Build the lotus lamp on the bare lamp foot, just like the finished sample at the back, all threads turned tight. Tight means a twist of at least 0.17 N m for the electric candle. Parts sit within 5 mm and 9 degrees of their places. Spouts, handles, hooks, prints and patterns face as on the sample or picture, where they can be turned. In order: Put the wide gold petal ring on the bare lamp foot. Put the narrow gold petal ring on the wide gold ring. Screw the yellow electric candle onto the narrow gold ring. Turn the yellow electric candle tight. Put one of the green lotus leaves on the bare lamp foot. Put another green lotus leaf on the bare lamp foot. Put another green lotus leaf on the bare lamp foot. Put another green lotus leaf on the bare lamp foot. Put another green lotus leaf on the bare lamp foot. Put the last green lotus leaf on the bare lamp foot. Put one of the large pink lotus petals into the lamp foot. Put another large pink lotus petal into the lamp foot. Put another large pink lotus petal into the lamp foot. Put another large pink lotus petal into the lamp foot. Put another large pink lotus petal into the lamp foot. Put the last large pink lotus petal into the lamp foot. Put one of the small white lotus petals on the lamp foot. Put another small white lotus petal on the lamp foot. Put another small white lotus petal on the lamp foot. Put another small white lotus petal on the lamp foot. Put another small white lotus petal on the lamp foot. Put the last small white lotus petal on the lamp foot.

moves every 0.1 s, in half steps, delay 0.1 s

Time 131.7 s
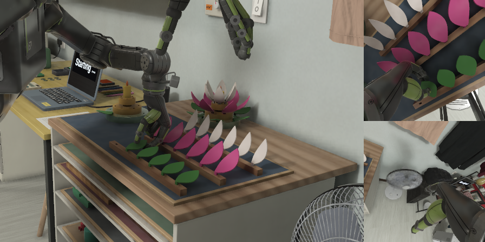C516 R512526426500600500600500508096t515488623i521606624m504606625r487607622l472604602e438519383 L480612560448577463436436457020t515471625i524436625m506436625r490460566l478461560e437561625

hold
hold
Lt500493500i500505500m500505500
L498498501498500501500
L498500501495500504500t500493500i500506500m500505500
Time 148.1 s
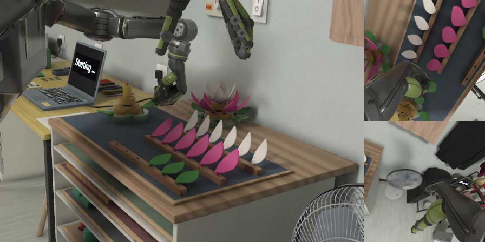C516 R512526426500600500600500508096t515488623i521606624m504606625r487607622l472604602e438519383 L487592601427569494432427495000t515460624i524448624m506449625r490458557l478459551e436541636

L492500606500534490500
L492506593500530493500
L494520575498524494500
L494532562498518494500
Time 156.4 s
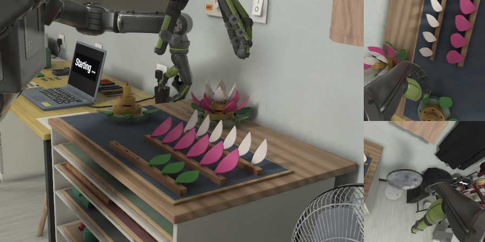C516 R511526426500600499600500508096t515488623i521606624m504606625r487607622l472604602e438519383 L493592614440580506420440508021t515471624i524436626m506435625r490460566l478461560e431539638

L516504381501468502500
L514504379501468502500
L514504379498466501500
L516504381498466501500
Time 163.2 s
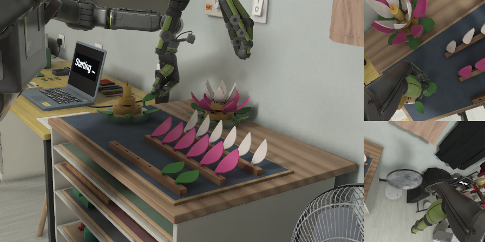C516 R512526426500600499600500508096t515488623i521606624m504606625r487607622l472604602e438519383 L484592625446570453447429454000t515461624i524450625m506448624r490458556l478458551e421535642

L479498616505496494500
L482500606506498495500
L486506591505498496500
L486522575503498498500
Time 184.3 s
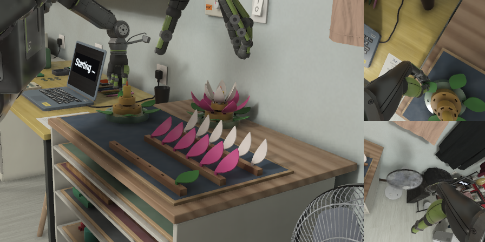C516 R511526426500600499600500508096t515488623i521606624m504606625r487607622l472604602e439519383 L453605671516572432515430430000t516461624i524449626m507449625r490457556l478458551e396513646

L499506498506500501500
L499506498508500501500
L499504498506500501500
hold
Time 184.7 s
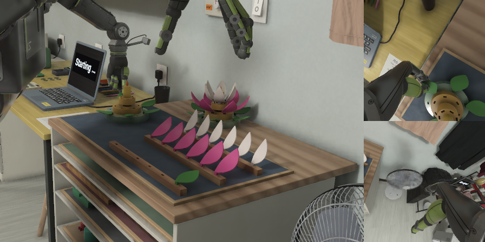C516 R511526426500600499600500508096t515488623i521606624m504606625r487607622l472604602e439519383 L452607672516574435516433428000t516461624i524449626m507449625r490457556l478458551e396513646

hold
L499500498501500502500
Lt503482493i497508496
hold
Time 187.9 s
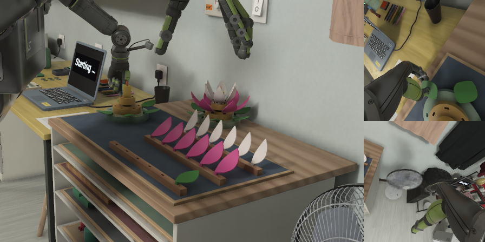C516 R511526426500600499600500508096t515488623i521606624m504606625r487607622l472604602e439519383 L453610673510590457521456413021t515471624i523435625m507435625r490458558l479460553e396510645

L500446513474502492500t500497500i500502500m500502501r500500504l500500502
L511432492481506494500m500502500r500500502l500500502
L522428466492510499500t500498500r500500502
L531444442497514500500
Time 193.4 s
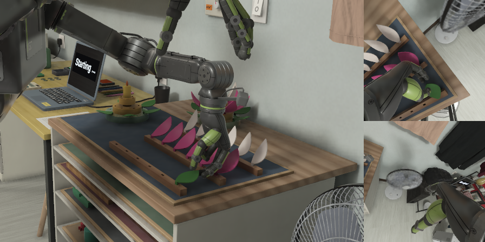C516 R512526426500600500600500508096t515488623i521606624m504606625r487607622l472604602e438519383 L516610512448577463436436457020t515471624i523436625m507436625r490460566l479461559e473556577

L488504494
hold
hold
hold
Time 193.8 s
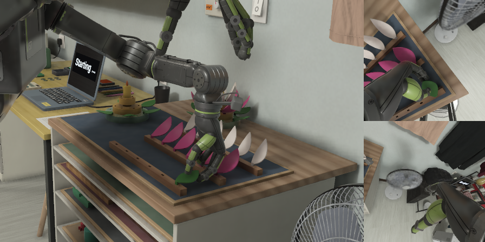C516 R512526426500600500600500508096t515488623i521606624m504606625r487607622l472604602e438519383 L514612510448577463436436457020t515471624i523436625m507436625r490460566l479461559e472557576

Lt500496500i500505500m500505500
L498498501498500501500
L498498501496500505500t500496500i500505500m500505500
L498498501495500506500t500496500i500505500m500505500
L500500503495500506500t500496500i500505500m500505500
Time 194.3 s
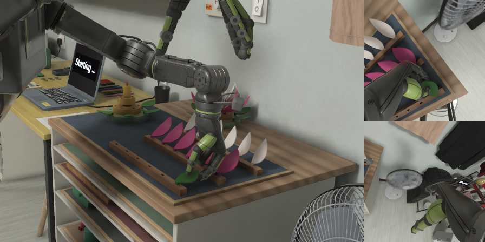C516 R512526426500600500600500508096t515488623i521606624m504606625r487607622l472604602e438519383 L514612510446575462438434458011t515467624i524441625m507441625r490460566l479461559e472557576

L497500502495500506500t500496500i500505500m500505500
L497498502493500508500t500496500i500506500m500505500
L500498503493500508500t500496500m500504500
L500498503496500505500t500497499i500502499m500502499
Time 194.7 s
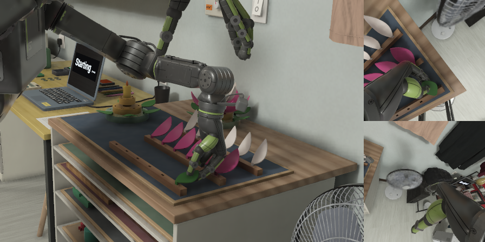C516 R512526426500600500600500508096t515488623i521606624m504606625r487607622l472604602e438519383 L514612510442571459441429460002t515463624i524446626m507447626r490460566l479461559e472557576

L500498503498500504500t501490496i499503497m499503497r500500498l500500498
L498496501496500505500t501484494i498506497m499506496r500500497
L498490504495500506500t502484494i498507497m499507496r500500497l501500497
L499476508493498510500r500500497
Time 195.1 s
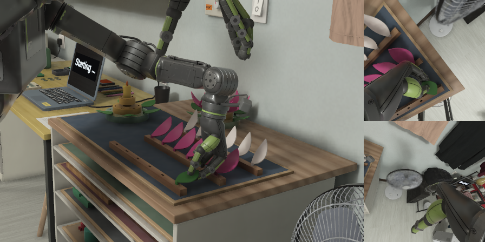C516 R512526426500600500600500508096t515488623i521606624m504606625r487607622l472604602e438519383 L514612510439567457445426463000t515461624i524448625m506448625r490460564l479461558e472557575

L498464514491496514500i498508497m499508496r500500497l501499497
L489464526491492512500r500500497
L480470537495486506500m500507497r500500497l500500498
L470480550498480501500m500506497r500499497l500500498e477512570
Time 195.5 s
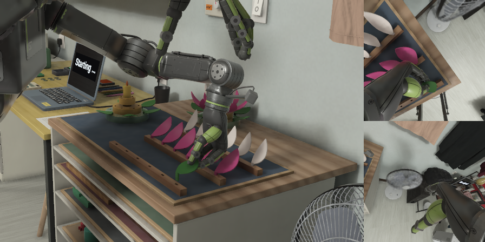C516 R512526426500600500600500508096t515488623i521606624m504606625r487607622l472604602e439519383 L513604514436558450453419465000t515461624i523448625m506449624r490460560l479460554e471557581

L461490562502474499500
L452494576503468498500
L444494589503462498500t501485494r500499498l500499499
L437494600503458498500
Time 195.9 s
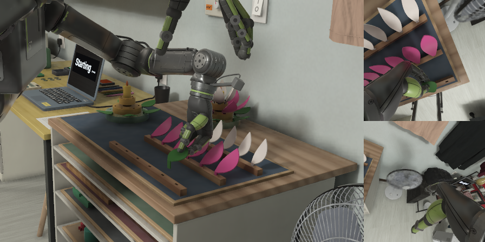C516 R512526426500600500600500508096t515488623i521606624m504606625r487607622l472604602e438519383 L506603525447559440460420456000t515461624i523448625m506449624r490459558l479460553e464560596

L433492608503454498500
L430492610504452499500r499499499l500499499
L430492610504452499500e396472598
L432492609504452499500e391454592
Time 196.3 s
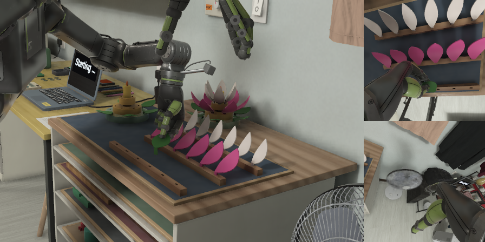C516 R511526426500600500600500508096t515488623i521606624m504606625r487607622l472604602e438519383 L493601548472562427476422442000t515461624i523448625m506449624r490458557l478459552e443562620

L430492607506452501500
L430492607506452501500
L430492607506452501500
L430492607506452501500
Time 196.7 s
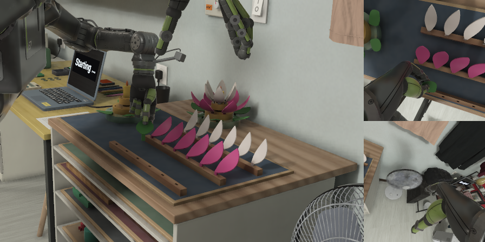C516 R511526426500600500600500508096t515488623i521606624m504606625r487607622l472604602e438519383 L479600572501565424499424435000t515461624i523448625m506449624r490458556l478458551e418548639

L432492606505452504500
L433490608505452504500
L435490606505452504500
L434490605505452504500e460362473
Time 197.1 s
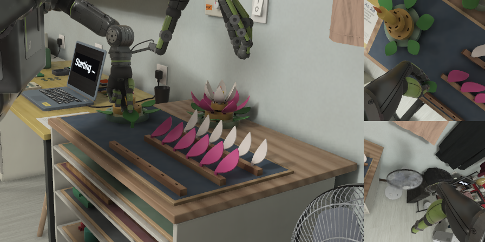C516 R511526426500600499600500508096t515488623i521606624m504606625r487607622l472604602e439519383 L465599596527568432525427436000t515461624i523448625m506449624r490458556l478458551e398515646

L434490605505450504500e460392467
L435490606505450504500
L435492604505452504500
L437494600505454504500
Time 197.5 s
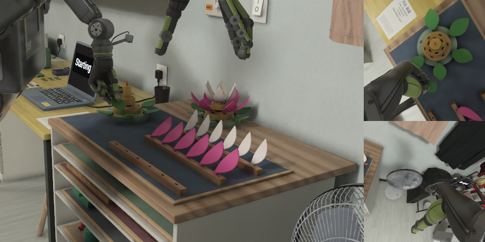C516 R511526426500600500600500508096t515488623i521606624m504606625r487607622l472604602e439519383 L452597620548571449549430448000t515461624i523448625m506449624r490458556l478458551e390489639

L442492593502456503500
L450492583502460503500
L458494571502466503500
L465498556501474504500
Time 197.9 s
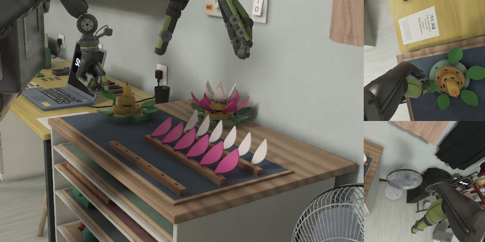C516 R511526426500600499600500508096t515488623i521606624m504606625r487607622l472604602e439519383 L439596642560574469565432466000t515461624i523448625m506449624r490458556l478458551e384482635

L472500543501478504500
L481512532501484502500
L488524521501490502500
L494522509
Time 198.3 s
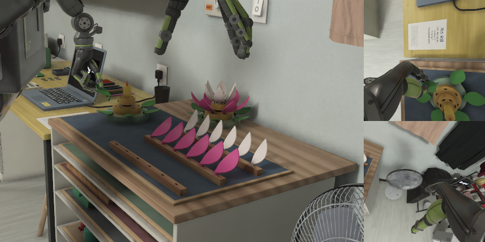C516 R511526426500600499600500508096t515488623i521606624m504606625r487607622l472604602e439519383 L433597653563575480572434477000t515461624i523448625m506449624r490458556l478458551e382483634

L498514501
hold
hold
hold
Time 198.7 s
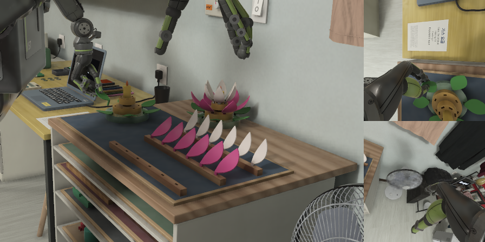C516 R511526426500600499600500508096t515488623i521606624m504606625r487607622l472604602e439519383 L432601654563576481573435479000t515461624i523448625m506449624r490458556l478458551e384485636

hold
hold
L502500496
hold
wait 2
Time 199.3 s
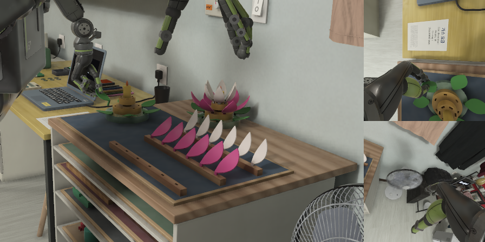C516 R511526426500600499600500508096t515488623i521606624m504606625r487607622l472604602e439519383 L433601654563576481573435479000t515461624i523448625m506449624r490458556l478458551e384485636

L502502499501502494500
L502506499501504492500
L502506499502502493500
L500504500502502496500
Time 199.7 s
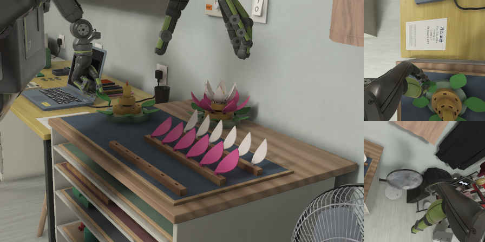C516 R511526426500600499600500508096t515488623i521606624m504606625r487607622l472604602e439519383 L433602654565574481570432477000t515461624i523448625m506449624r490458556l478458551e383486636

L499502498500502497500
hold
L500498500
hold
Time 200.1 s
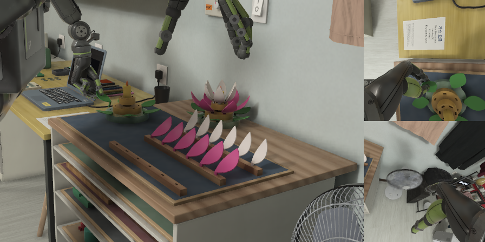C516 R511526426500600499600500508096t515488623i521606624m504606625r487607622l472604602e439519383 L433603654566572481568431476000t515461624i523448625m506449624r490458556l478458551e383486636

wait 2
L500502500
L501504502t500484494m500505498
L501504502
L501504502
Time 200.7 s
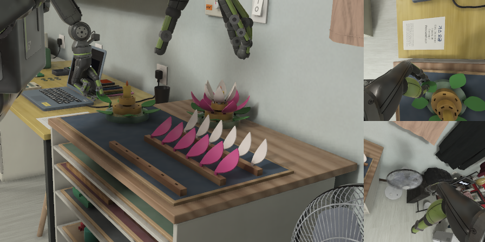C516 R511526426500600499600500508096t515488623i521606624m504606625r487607622l472604602e439519383 L434603654566572481568431476000t515461624i523449625m507448625r490458556l478458551e383487637

L502504499
L502506496
L502506496
L502506496
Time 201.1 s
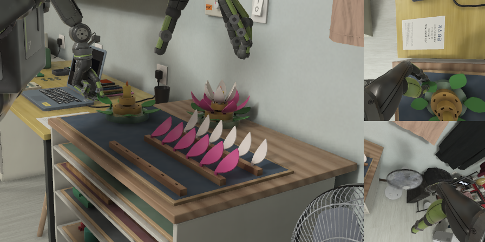C516 R511526426500600499600500508096t515488623i521606624m504606625r487607622l472604602e439519383 L434605654566572481568431476000t515460624i523449625m507448625r490458556l478458551e384488637

L499508498501500504500
L497506500502498509500
L498504501
hold
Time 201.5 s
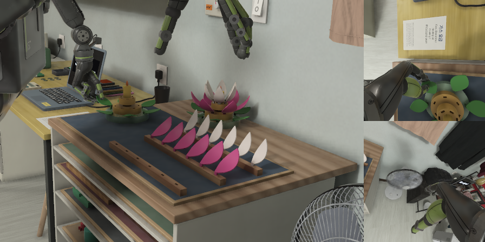C516 R511526426500600499600500508096t515488623i521606624m504606625r487607622l472604602e439519383 L434606654564575482571434476000t515460624i523449625m507448625r490458556l478458551e386488638

Lt502485494i498506497m499507496
hold
hold
hold
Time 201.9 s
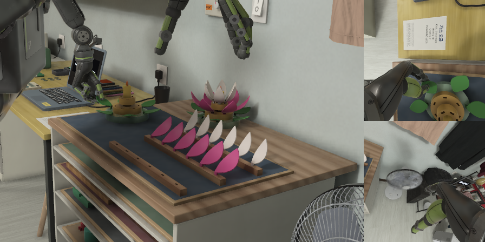C516 R511526426500600499600500508096t515488623i521606624m504606625r487607622l472604602e439519383 L434607654564575482571434476000t515460624i523448625m507448625r490458556l478458551e387488638

hold
L504498499502500516500t503475488i498512495m499511494
L507498500503498530500t505464479i496518491m498517490
L504500499506498531500t505464479
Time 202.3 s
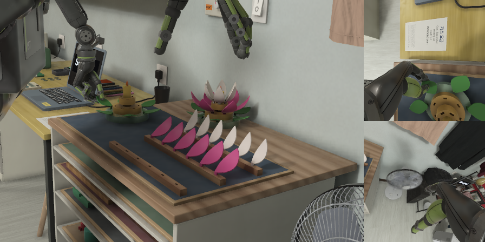C516 R511526426500600499600500508096t515488623i521606624m504606625r487607622l472604602e439519383 L434607654558580482576440476000t515459623i524448625m508448625r490458556l478458551e389488639

L501502502507500522500i495518491m497518489
L500506500507500520500m498519488
L498508501506500518500i495519491
L497508502
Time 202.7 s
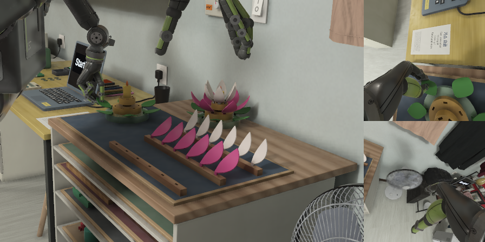C516 R511526426500600499600500508096t515488623i521606624m504606625r487607622l472604602e439519383 L434608654543589487585455474000t515458623i523448625m506448625r490458556l478458551e394491641

L496510501
L497510500i496520490
L497512500
L497512500
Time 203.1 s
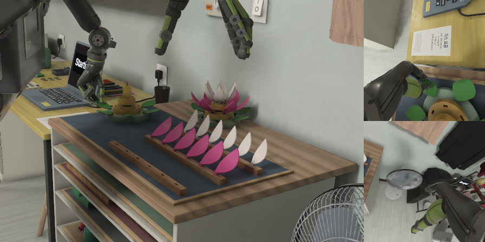C516 R511526426500600500600500508096t515488623i521606624m504606625r487607622l472604602e439519383 L434610654541590487586457474000t514458623i523448625m506447625r490458556l478458551e395493641

hold
L500510500
hold
Lt507466481i494522489m499521487
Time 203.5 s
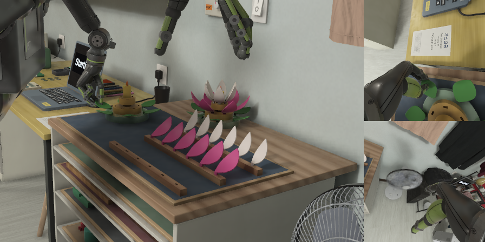C516 R511526426500600500600500508096t515488623i521606624m504606625r487607622l472604602e439519383 L433610654542590487586457474000t514458622i524447626m506447626r490458556l478458551e395493642

hold
hold
L502508499t503482492i497511495m499511494
L502506499t499500500i499500500m500501500
L502504499t500502500i500498500m500498500
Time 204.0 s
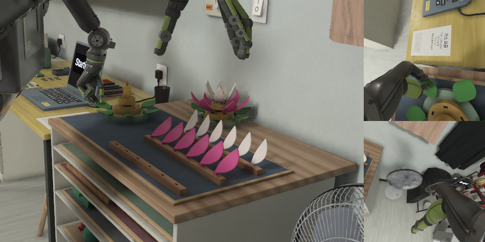C516 R511526426500600500600500508096t515488623i521606624m504606625r487607622l472604602e439519383 L433610654542590487586456474000t514459623i525446626m505447626r490458556l478458551e395493642

L502500499t500504500i500497499m501496499
L502498499t501510501i500490499m500489499r500501502l500501501
L500496500t501513501i499490499m500489498r500501504l500501503
L493494500499500496500t501510502i499493500m500493500
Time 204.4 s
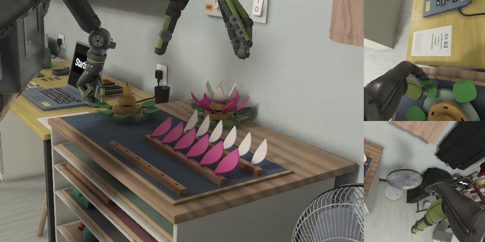C516 R511526426500600499600500508096t515488623i521606624m504606625r487607622l472604602e439519383 L433610654541590487587457474008t514464623i524441625m506441626r490458557l478459551e395493642

L484486502498500491500t501503501i500499500m501499500r500501506l501501505
L477472502494502482500i500501500
L474456499491508474500t500498500m500502500r500501505l500500503
L493436490493516478500i500501500m500501500r500500502l500500502
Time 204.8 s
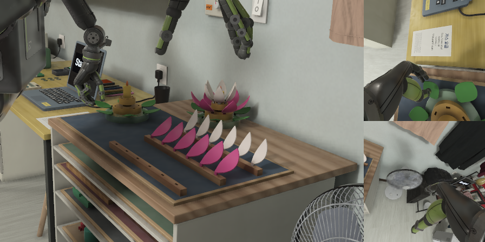C516 R511526426500600499600500508096t515488623i521606624m504606625r487607622l472604602e439519383 L431607655547587485583451474022t515472624i524435625m506435625r490459563l478460557e393488639

L514424479496524488500r500500502
L534434469498534497500
L548450461500544500500l501500501
L562470453500552500500
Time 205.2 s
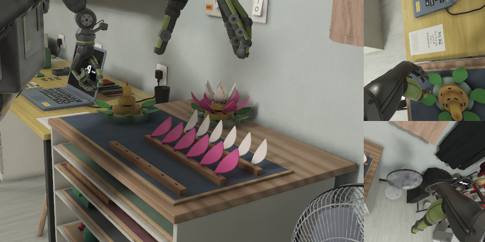C516 R511526426500600499600500508096t515488623i521606624m504606625r487607622l472604602e439519383 L433593650552581473571441462020t515471624i524436625m506436625r490460566l478460559e385478633

L571484444498560501500l501501501
L579490436498570501500
L587488432500574500500
L589486428502576499500
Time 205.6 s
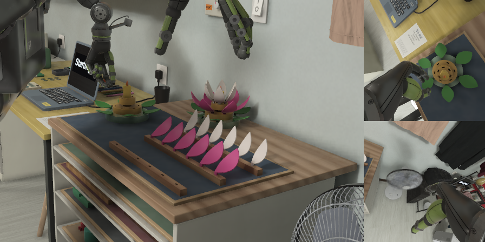C516 R511526426500600499600500508096t515488623i521606624m504606625r487607622l472604602e439519383 L448588638534581452548442434020t515471624i524436625m506436625r490460566l479461560e388481635

L586488431500574500500e534582539
L571490442500560500500e532592536
L556490455499546498500
L548492461499540498500
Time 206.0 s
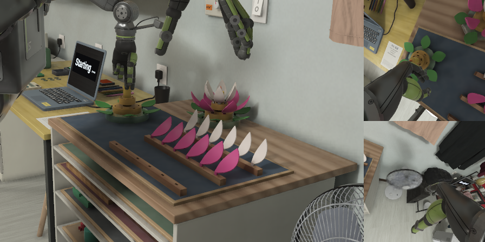C516 R512526426500600499600500508096t515488623i521606624m504606625r487607622l472604602e439519383 L466585621502582442504442418020t515471624i524436625m506436625r490460566l479461560e398503645

L546494461499540498500
L549492458500542497500e545678496
L552490456502544499500e567650480
L557488452502546499500e583606470
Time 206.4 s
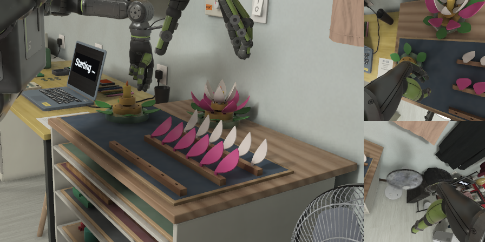C516 R511526426500600499600500508096t515488623i521606624m504606625r487607622l472604602e439519383 L475584614487581443482442421020t515471624i524436625m506436625r490460566l479461560e403530646

L561492444500552500500e594558469
L566492438500556500500e598524471
L562502443500552500500e585508474
L551516452499546498500e570506473
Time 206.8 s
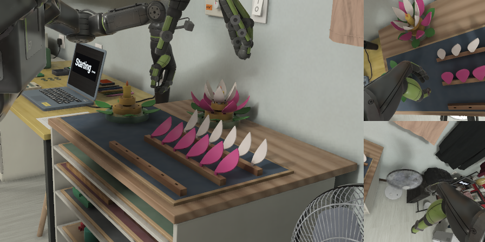C516 R512526426500600499600500508096t515488623i521606624m504606625r487607622l472604602e439519383 L488582602466582453452442434020t515471624i524436625m506436625r490460566l479461560e424545639

L540532463499536498500
L528544471500528497500
L517540482500518497500
L508530491499508498500
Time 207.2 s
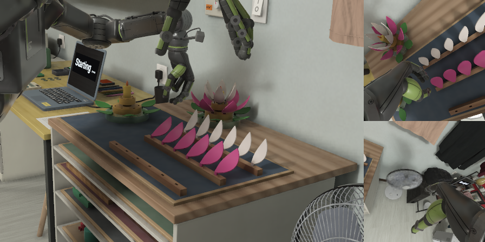C516 R512526426500600499600500508096t515488623i521606624m504606625r487607622l472604602e438519383 L498590593453582466434443452020t515471624i524436625m506436625r490460566l479461560e436549632

L502518496
L500508500500500500500
L498502501
hold
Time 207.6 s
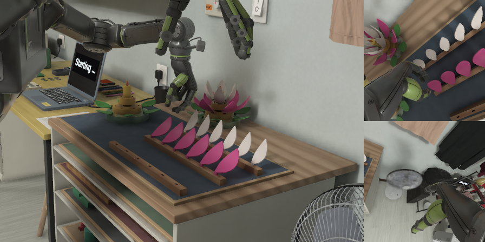C516 R511526426500600499600500508096t515488623i521606624m504606625r487607622l472604602e438519383 L499594592453582467433442453020t515471624i524436625m506436625r490460566l479461560e437550632

hold
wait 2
L495498504
hold
hold
